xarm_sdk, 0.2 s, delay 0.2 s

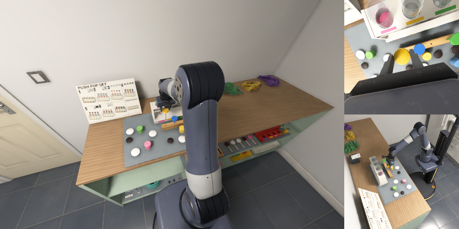R 585 10 204, 27 0 -96, 1 -100 0, 44. Base. Head -17 46. Camera 18 131 743, 67 -20 -72, -28 -96 0
arm.set_servo_cartesian([584.5, 10.0, 204.1, -179.9, -15.6, 0.4])
arm.set_gripper_position(342)
base.move(0.0, 0.0, 0.0)
head.move(-16.6, 45.7)

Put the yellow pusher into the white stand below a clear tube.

arm.set_servo_cartesian([630.9, -12.9, 279.7, -179.9, -15.5, 0.4])
arm.set_gripper_position(312)
base.move(0.0, -0.1, 0.0)
